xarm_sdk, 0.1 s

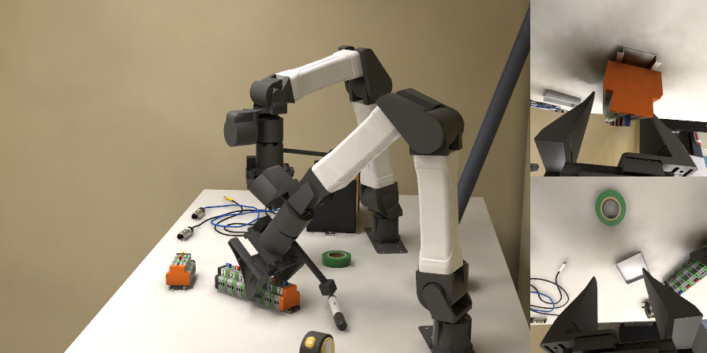R 291 -153 123, 0 2 -100, 1 100 2, 75. L 357 64 24, 44 -45 -78, 71 70 0, 75. Camera 434 1642 630, -5 -97 -24, -100 5 -1
right.set_servo_cartesian([290.6, -152.9, 123.3, 178.6, 0.1, 179.5])
right.set_gripper_position(850)
left.set_servo_cartesian([357.1, 63.9, 24.0, -179.7, 39.1, 134.8])
left.set_gripper_position(850)

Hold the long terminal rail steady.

left.set_servo_cartesian([360.1, 61.9, 19.9, -179.8, 39.2, 134.6])
